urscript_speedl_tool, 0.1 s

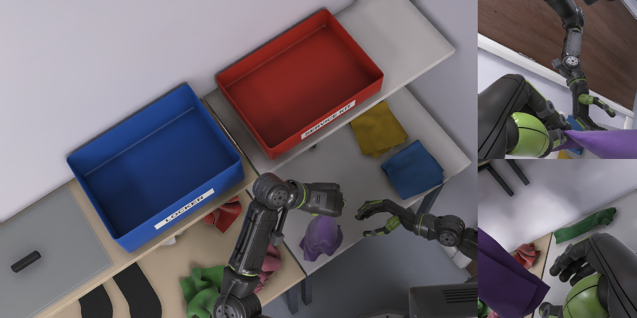R 167 1777 507, -90 32 -31, -33 -1 94, 34, tips 15 22 125, 21 71 126, 4 72 125, -12 72 122, -28 75 109. L 70 1559 485, 17 96 22, -97 13 19, 0, tips 11 -41 124, 21 -47 125, 2 -50 127, -12 -47 122, -28 -49 109. Base. Camera 1932, -9 92 37, 100 10 0

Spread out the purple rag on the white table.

speedl(in_tool([-0.024, 0.013, 0.008, 0.05, -0.07, 0.01]), a=5) # right
rq_move(165) # right
set_thumb([0.000, 0.000, 0.000]) # right
set_index([0.000, 0.000, 0.000]) # right
set_middle([0.000, 0.000, 0.000]) # right
set_ring([0.000, 0.000, 0.000]) # right
set_little([0.000, 0.000, 0.000]) # right
speedl(in_tool([0.007, -0.004, 0.002, 0.03, 0.37, 0.07]), a=5) # left
rq_move(255) # left
set_thumb([0.000, 0.000, 0.000]) # left
set_index([0.000, 0.000, 0.000]) # left
set_middle([0.000, 0.000, 0.000]) # left
set_ring([0.000, 0.000, 0.000]) # left
set_little([0.000, 0.000, 0.000]) # left
set_base([0.000, 0.000, 0.00])
